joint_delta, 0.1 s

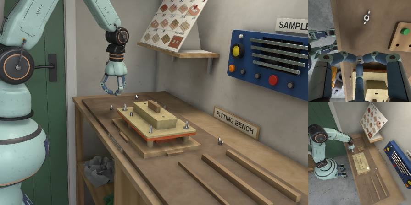R joints -19 17 118 -2 39 47, 383 137 121, -1 1 -100, 89 -45 -1, 18, tips 0 -17 132, 14 8 132, -15 8 132. Torso joints 291. Base. Camera -24 -1071 475, 43 86 -29, 90 -43 6

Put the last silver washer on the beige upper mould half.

R580479525503495345485t500502499i496497497m504498498 B500500500
